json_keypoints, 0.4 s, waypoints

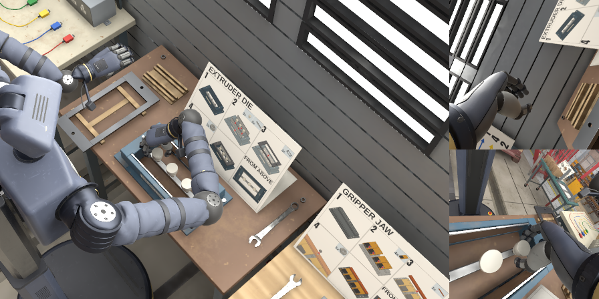R 425 38 919, 1 0 -100, -72 69 -1, 42, tips 15 18 125, 24 75 126, 7 75 125, -10 41 65, -21 39 58. L 517 318 1053, 79 21 -58, -60 43 -67, 20, tips 15 -29 124, 21 -64 125, 4 -64 125, -12 -65 121, -28 -66 109. Base. Camera -118 -780 2677, 36 34 -87, 76 -65 6
{"right": {"points": [423.8, 38.0, 1038.7, 446.8, 16.5, 918.8, 402.3, 59.3, 918.5], "thumb": [14.9, 18.3, 124.6], "index": [24.1, 75.0, 125.5], "middle": [6.6, 75.0, 125.3], "ring": [-9.6, 41.1, 65.0], "little": [-20.8, 38.7, 58.5]}, "left": {"points": [422.1, 292.2, 1121.7, 504.7, 326.5, 1039.2, 529.0, 309.0, 1066.1], "thumb": [15.0, -29.1, 124.3], "index": [20.8, -64.3, 125.3], "middle": [3.8, -64.2, 125.0], "ring": [-12.3, -64.9, 121.3], "little": [-28.1, -66.4, 109.4]}, "base": [0.0, 0.0, 0.000]}

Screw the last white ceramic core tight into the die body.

{"right": {"points": [423.8, 39.3, 1039.1, 447.5, 31.3, 919.2, 400.1, 46.3, 919.1], "thumb": [14.9, 24.3, 124.6], "index": [24.1, 67.9, 125.6], "middle": [6.6, 70.0, 125.3], "ring": [-9.7, 41.1, 64.9], "little": [-20.4, 38.9, 58.4]}, "left": {"points": [421.3, 293.2, 1121.4, 504.1, 327.3, 1039.1, 528.1, 310.0, 1065.7], "thumb": [15.1, -29.1, 124.3], "ring": [-12.4, -64.5, 121.4], "little": [-28.0, -66.5, 109.4]}, "base": [0.0, -0.1, -0.001]}
